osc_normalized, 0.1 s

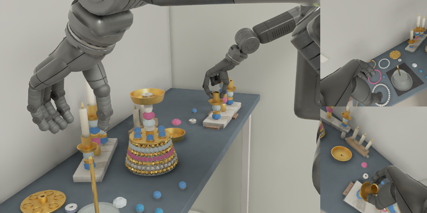R 381 -427 115, -1 1 -100, 100 4 0, 21, tips 14 28 124, 24 64 125, 7 65 125, -10 42 56, -22 41 51. L 327 433 337, 0 -20 -98, -100 0 0, 47, tips 15 -16 124, 21 -78 126, 4 -78 125, -12 -78 122, -27 -80 109. Base. Camera 13 841 518, 40 -86 -32, -91 -41 -5

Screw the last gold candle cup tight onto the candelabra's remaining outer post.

[0.002, 0.000, 0.001, -0.006, -0.005, -0.011, 0.86, 0.000, 0.000, 0.000, 0.000, 0.000, 0.000, 0.000, 0.000, 0.000, 0.000, 0.000, 0.000, 0.000, 0.000, 0.000, 0.000, 0.000, 0.000, 0.000, 0.000, 0.000, 0.01, 0.000, 0.000, 0.000, 0.000, 0.000, 0.000, 0.000, 0.000, 0.000, 0.000, 0.000, 0.000, 0.000, 0.000, 0.000, 0.000, 0.000, 0.000]
